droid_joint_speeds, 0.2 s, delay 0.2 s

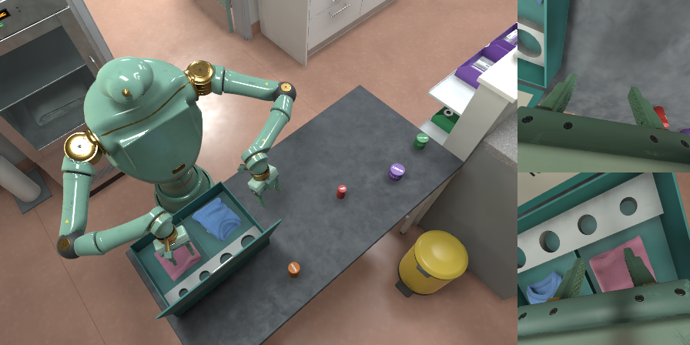R joints 71 44 -71 117 93 -113 -66, 483 -186 131, 31 -2 -95, -16 -99 -3, 58. L joints 83 47 -85 113 93 -100 -71, 500 201 130, 31 2 -95, -18 98 -4, 77. Torso joints 335. Base. Camera 1030 -156 1398, -44 26 -86, 62 78 -8

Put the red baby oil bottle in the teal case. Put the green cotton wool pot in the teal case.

[-0.05, 0.06, 0.06, -0.01, -0.10, 0.11, -0.38, 0.44, -0.02, 0.05, 0.04, -0.06, -0.04, 0.08, -0.35, 0.30, 0.000, 0.000, 0.000, 0.00]
